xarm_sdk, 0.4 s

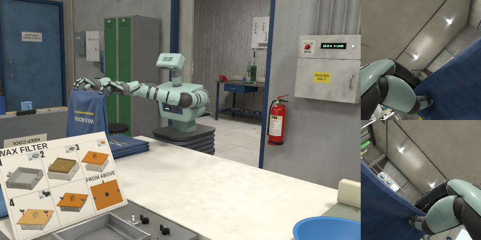R 781 -104 1162, 83 1 -56, 56 0 83, 4, tips 13 32 104, 19 48 105, 3 49 105. L 781 130 1161, 83 1 -56, -56 -1 -83, 4, tips 14 -32 104, 17 -49 106, 4 -48 105. Base. Camera 1838 1620 1386, -73 -66 -19, -67 74 3
right.set_servo_cartesian([781.0, -103.9, 1161.5, 124.1, -0.2, 90.5])
right.set_gripper_position(44)
right.move_thumb(13.2, 32.0, 104.0)
right.move_index(18.6, 48.3, 105.4)
right.move_middle(3.2, 49.2, 104.9)
left.set_servo_cartesian([780.9, 129.5, 1160.9, -124.1, -0.1, -89.4])
left.set_gripper_position(39)
left.move_thumb(14.0, -32.3, 104.0)
left.move_index(16.8, -48.8, 105.6)
left.move_middle(3.7, -48.4, 105.2)
base.move(0.0, 0.0, 0.0)

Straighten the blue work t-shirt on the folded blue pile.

right.set_servo_cartesian([750.1, -103.9, 1130.6, 128.0, -0.1, 90.7])
right.set_gripper_position(0)
right.move_thumb(14.8, 49.1, 97.0)
right.move_index(17.0, 35.2, 100.0)
right.move_middle(3.6, 44.1, 102.5)
left.set_servo_cartesian([749.6, 129.1, 1129.9, -127.8, -0.1, -89.5])
left.set_gripper_position(0)
left.move_thumb(14.6, -48.9, 96.8)
left.move_index(16.6, -35.2, 100.1)
left.move_middle(4.0, -42.7, 102.4)
base.move(0.3, 0.0, 0.0)
